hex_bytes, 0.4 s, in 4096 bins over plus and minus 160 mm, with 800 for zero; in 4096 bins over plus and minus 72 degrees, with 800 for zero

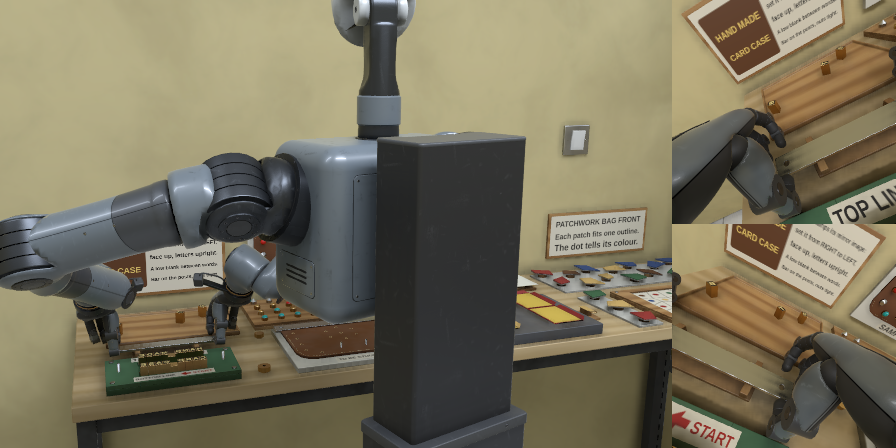R -258 559 1451, -20 98 -6, -26 1 97, 23, tips 18 19 108, 26 73 109, 6 44 75, -13 40 67. L -455 559 1385, 17 98 6, 39 -1 -92, 23, tips 17 -20 107, 26 -73 109, 6 -44 75, -13 -40 67. Base. Camera 578, 0 21 98, 100 0 0

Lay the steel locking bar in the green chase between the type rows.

7FF801821800800800CB98008227FE7FD7DE8058008008008008008007FA7FB8237FE7F9800CC17FF7D2800801828800800800800800800800800800800
